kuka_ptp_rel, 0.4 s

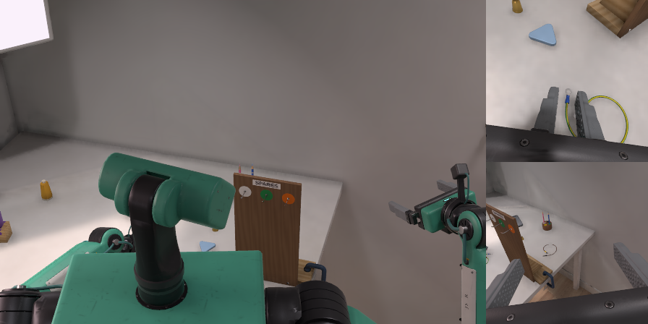R joints -4 47 61 131 -91 84 -17, 416 -498 1165, 89 33 -32, 39 -91 15, 110. L joints 38 31 -50 88 -106 49 -35, 659 71 775, 32 -71 -63, -91 -41 0, 21. Torso joints 604. Base. Camera -699 -132 2008, 83 0 -56, -1 -100 -2

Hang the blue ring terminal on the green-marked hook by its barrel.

L: PTP_REL {A1 -0.02, A2 -0.85, A3 -0.37, A4 -1.37, A5 0.38, A6 -0.27, A7 -1.32}
L: GRIP(14.0)
